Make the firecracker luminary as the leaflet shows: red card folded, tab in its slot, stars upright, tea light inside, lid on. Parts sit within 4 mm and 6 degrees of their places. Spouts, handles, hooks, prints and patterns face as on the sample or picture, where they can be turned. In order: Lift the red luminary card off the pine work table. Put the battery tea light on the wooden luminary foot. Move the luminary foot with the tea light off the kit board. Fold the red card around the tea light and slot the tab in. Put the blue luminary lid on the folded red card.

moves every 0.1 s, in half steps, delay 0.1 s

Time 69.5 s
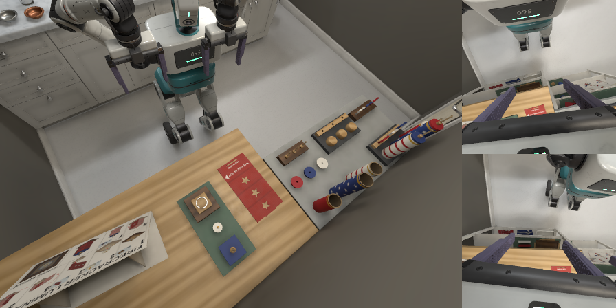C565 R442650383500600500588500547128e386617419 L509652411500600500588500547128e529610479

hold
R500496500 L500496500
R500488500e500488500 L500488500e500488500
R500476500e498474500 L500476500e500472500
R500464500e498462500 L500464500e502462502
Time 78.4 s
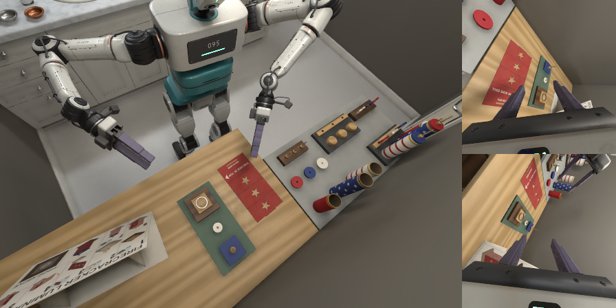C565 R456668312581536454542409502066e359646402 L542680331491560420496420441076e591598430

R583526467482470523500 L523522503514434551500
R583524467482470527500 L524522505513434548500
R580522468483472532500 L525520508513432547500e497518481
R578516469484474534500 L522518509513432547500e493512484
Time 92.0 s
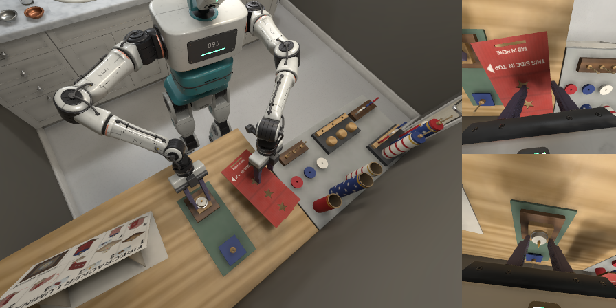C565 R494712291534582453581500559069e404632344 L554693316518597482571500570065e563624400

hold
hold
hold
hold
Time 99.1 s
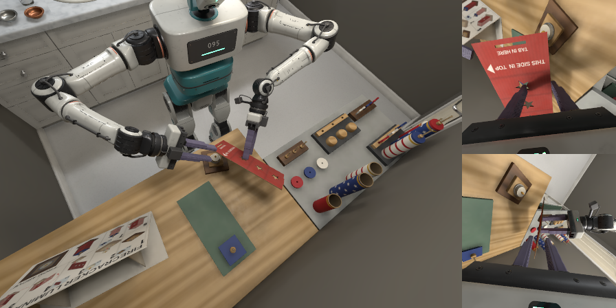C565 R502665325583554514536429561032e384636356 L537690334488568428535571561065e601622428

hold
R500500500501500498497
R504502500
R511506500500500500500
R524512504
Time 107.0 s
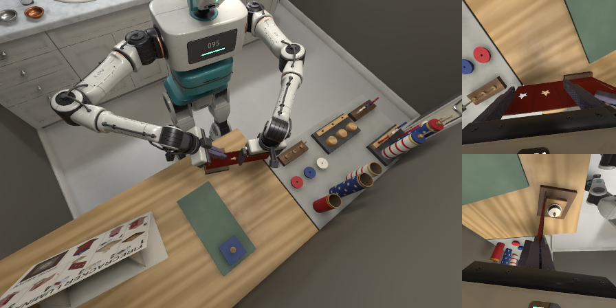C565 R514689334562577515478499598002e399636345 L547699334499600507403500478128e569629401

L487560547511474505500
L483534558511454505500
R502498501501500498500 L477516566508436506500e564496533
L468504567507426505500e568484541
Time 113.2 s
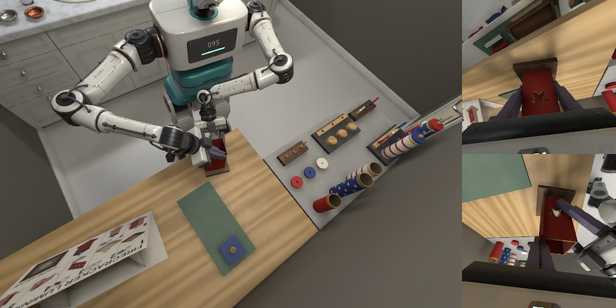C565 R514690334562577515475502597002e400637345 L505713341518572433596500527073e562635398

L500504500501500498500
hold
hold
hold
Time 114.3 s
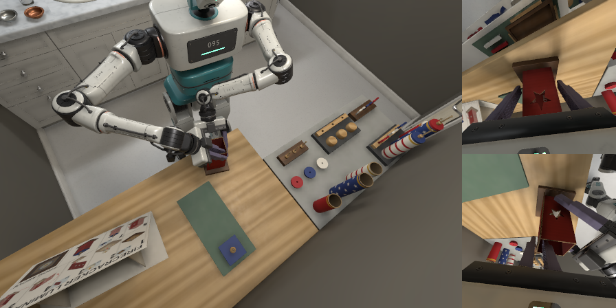C565 R514691335562577516475500597018e400637345 L505713341519572433596500527096e561636398

R496494498 L498496504
R491488496 L497488512
R481474492 L495474524
R470460488 L489458539e499472502
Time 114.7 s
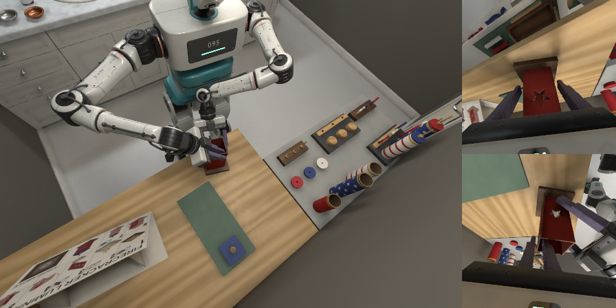C565 R512688334562577516475500597018e398637346 L505710343519572433596500526096e562634398

R471452471500506500500 L486448550e495468502
R477450450498516499500e488480508 L484442554e497468503
R493462423496524498500e499480502 L488450545e495472502
R510482402497532497500e516488492 L492466531
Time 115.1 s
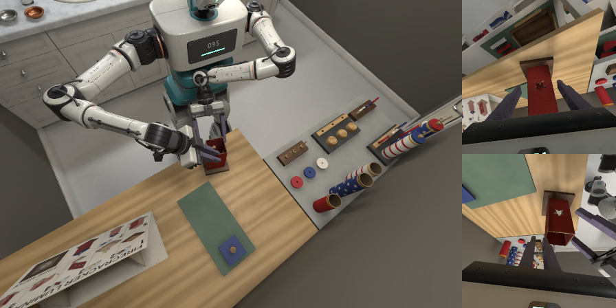C565 R507678323564577508485502599018e396633348 L502698354519572433596500526096e561627399

R523504386497540497500 L495482517
R528520380496542494500
R530532380495542491500
R528538380495542491500 L498500499
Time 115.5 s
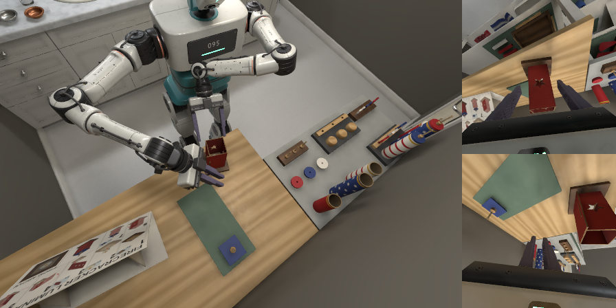C565 R512681298566574487515503599018e403634344 L501696357519572433596500527096e560626399

R526540379494542489537e542510483
R528542380495542487500e545512484
R526546383495540485500e553520483
R524554389493538484500
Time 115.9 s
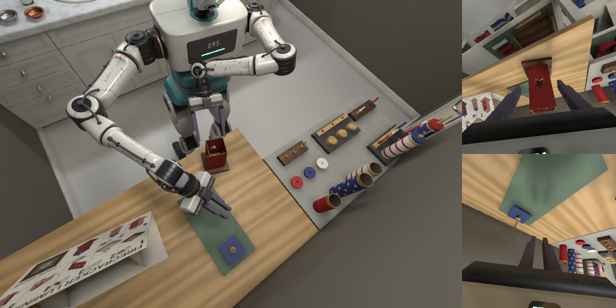C565 R518690272565567465545503589026e414638340 L501696357519572433596500527096e560626399

R521558401493534486500
R519560417495528487500
R513550436496520490500
R509536458497514492500
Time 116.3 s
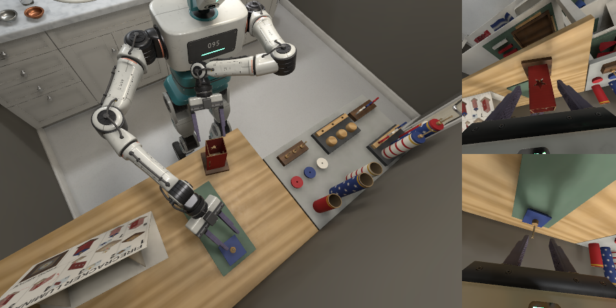C565 R522701255563561451561501579055e424644338 L501696357519572433596500527096e560626399

R505520478
hold
R501502498
hold
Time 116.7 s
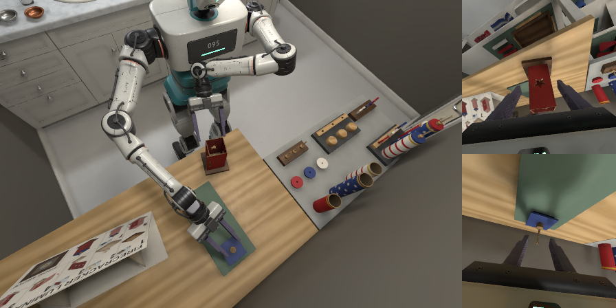C565 R523704251562558448564500577055e429648337 L501696357519572433596500527096e560626399

R500502500500502500500
R500500500
hold
hold
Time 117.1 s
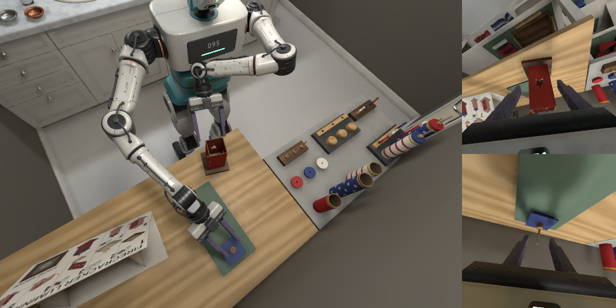C565 R523704251562558447565500576055e429648337 L501696357519572433596500527096e560626399

R503508499
R506516496
R509528493
R513536490
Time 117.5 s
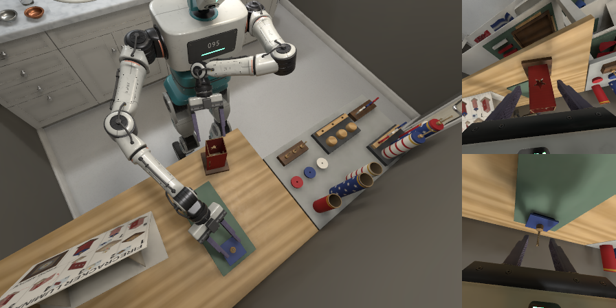C565 R523707250562558447565500576055e430649337 L501696357519572433596500527096e560626399

R513540488
R511534489
R507524494
R503512497500500500500
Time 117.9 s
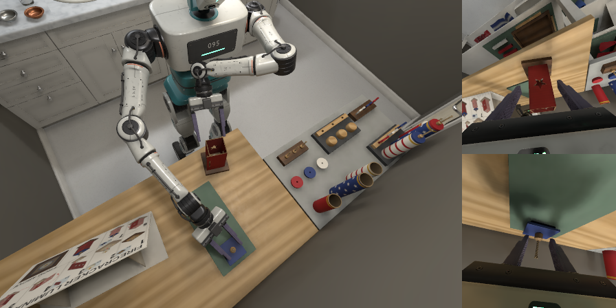C565 R526715248562559447565500576055e437656339 L501696357519572433596500527096e560626399

hold
R499500497
R499500497500500500460
R500500500500500500460
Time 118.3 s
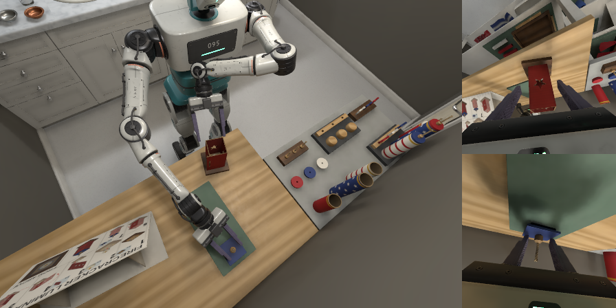C565 R526716247562559447565500576055e438657339 L501696357519572433596500527096e560626399

R502500501500500500460
hold
R500500500500500500461
hold
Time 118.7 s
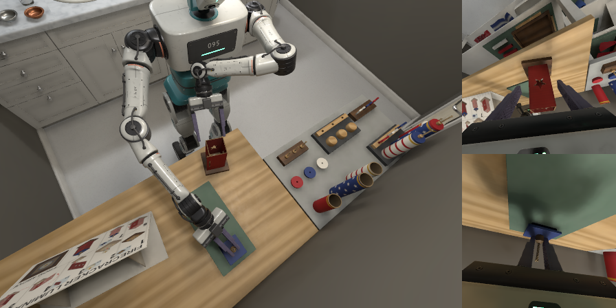C565 R526716247562559447565500576021e438657339 L501696357519572433596500527096e560626399

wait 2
R500492500
R499482502
R499462508502498501500e483470493
R497448518501492503500e471458492
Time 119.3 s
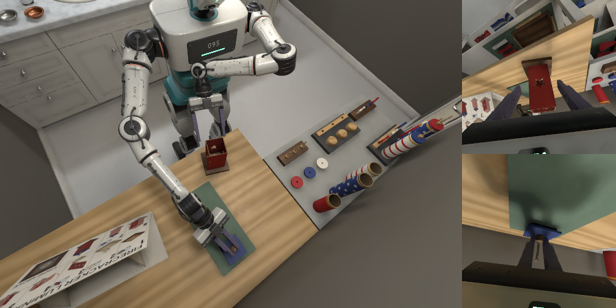C565 R526713248562559448565500576020e436654338 L501696357519572433596500527096e560626399

R495434539502486505500
R491428559506480507500
R486428576508472507500
R485432589508466507500
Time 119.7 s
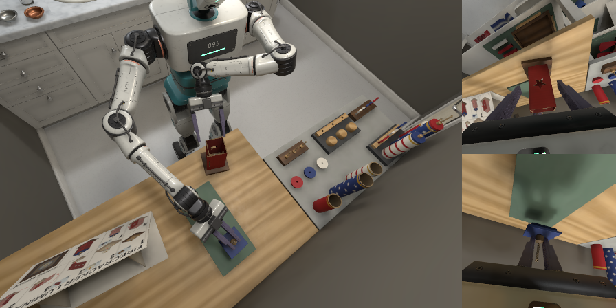C565 R525698257565563457555500583020e425644337 L501696357519572433596500527096e560626399

R483440599507464509500
R483444605508462507500e449472509
R483450610508460506500
R482454612508458506500
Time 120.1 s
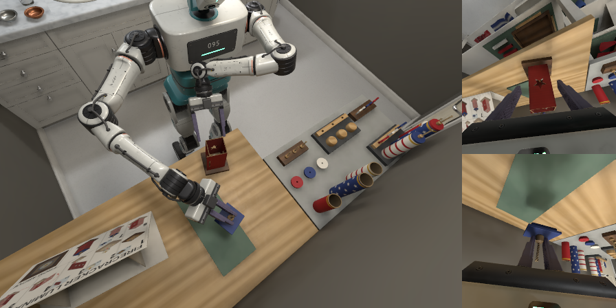C565 R521687276569568475535499594020e415639339 L501696357519572433596500527096e560626399

R480456611508456506500
R480454611509456504500
R480454613508458501500e474486511
R478454612509458499500
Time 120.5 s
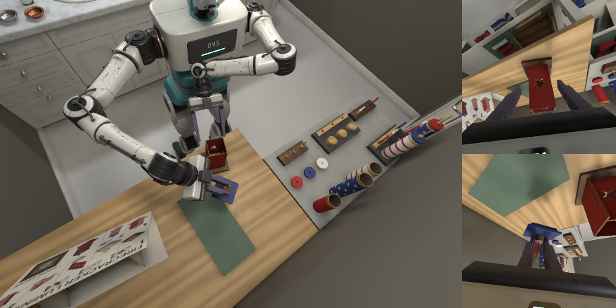C565 R517677300570571501505494600020e408637342 L501696357519572433596500527096e560626399

R477460614510456497500
R477468614510456496500
R479484608509458495500e487504505
R479498599509462495500e487508505
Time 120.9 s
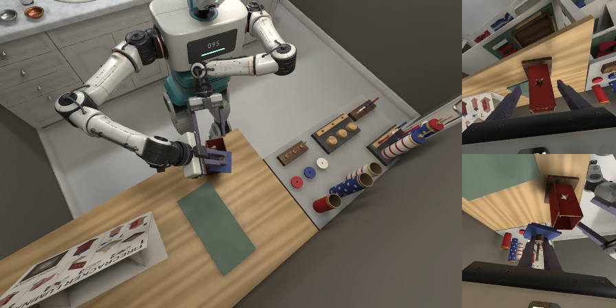C565 R511668328566569529470488595020e402636344 L501696357519572433596500527096e560626399

R484512576509472495500e491514505
R488520549506482496500e492514503
R494520526503490497500
R499514508
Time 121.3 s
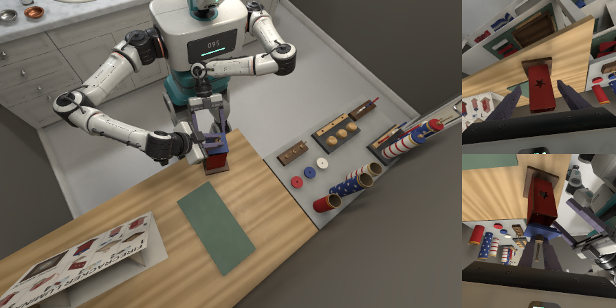C565 R508671341562566544454485587020e400638345 L501696357519572433596500527096e560626399

R502508501
hold
hold
hold
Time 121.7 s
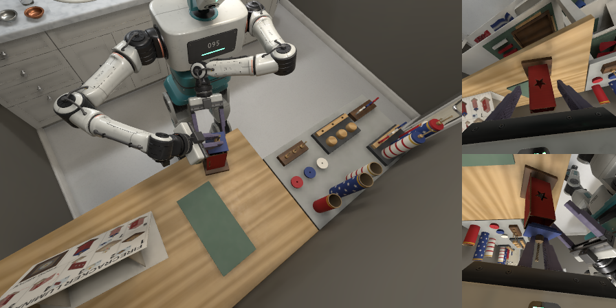C565 R508673343561565545452485587020e400639345 L501696357519572433596500527096e560626399

R498506499497500501500
R497512497495502502500
R499512497
R503510499
R506508496
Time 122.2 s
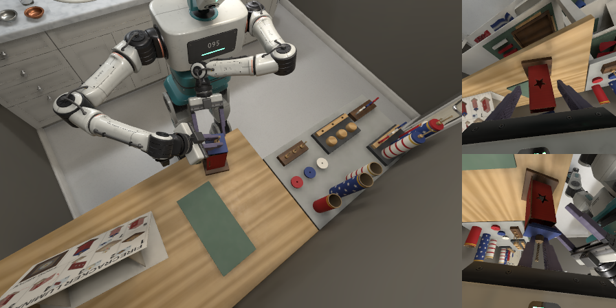C565 R508675342561567543453487587020e399640345 L501696357519572433596500527096e560626399

R509504495
R505506498498500495500
R500508500495500491500
R495508502494500489500
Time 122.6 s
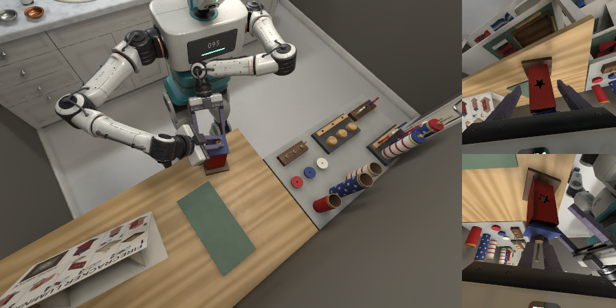C565 R509677342563566542453489588020e399641346 L501696357519572433596500527096e560626399

R495508502494500489500
R495508502494500489500
R495508502493500491500
R497508503495500491500
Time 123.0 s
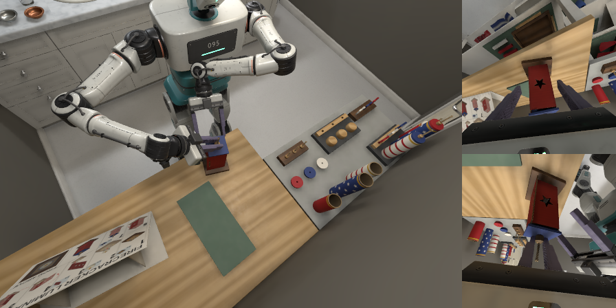C565 R508678342568562539452497588020e394643348 L501696357519572433596500527096e560626399

R497508501497500492500
R497506501
hold
hold
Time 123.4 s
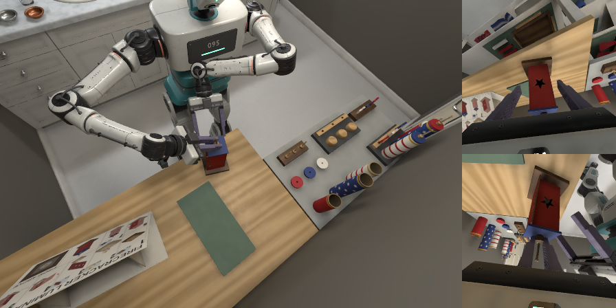C565 R508679342571560538452501588020e392643350 L501696357519572433596500527096e560626399

R498506499499500502529
hold
hold
hold
hold
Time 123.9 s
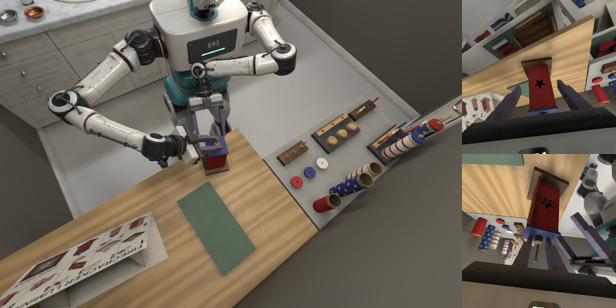C565 R507680342571560537453501588049e392644350 L501696357519572433596500527096e560626399

hold
R498496499
R494492498
R488482493
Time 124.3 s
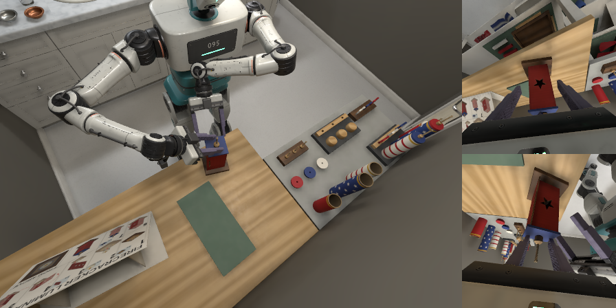C565 R507679342570560537452501588049e392643350 L501696357519572433596500527096e560626399

R477470486
R468458483
R463452480
R465450481
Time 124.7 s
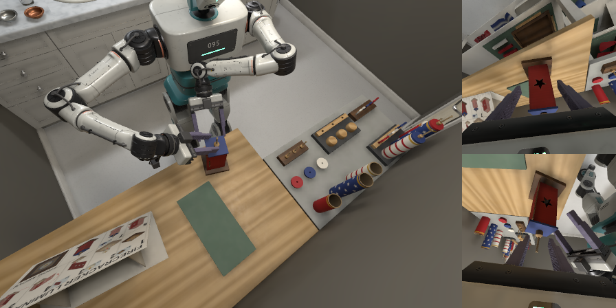C565 R502672339570560537453501588049e390642351 L501696357519572433596500527096e560626399

R467456484
R473466487
R482478491
R492488494e497492501
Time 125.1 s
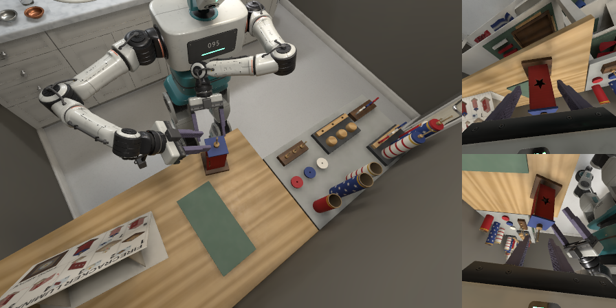C565 R495663336570560537453501588049e388640353 L501696357519572433596500527096e560626399

Re496494500
hold
hold
hold
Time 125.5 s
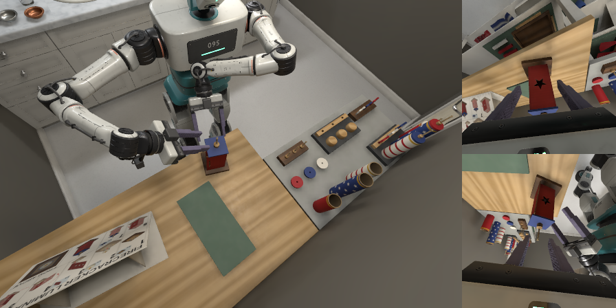C565 R494662335570560537453501588049e387639353 L501696357519572433596500527096e560626399

hold
hold
hold
hold
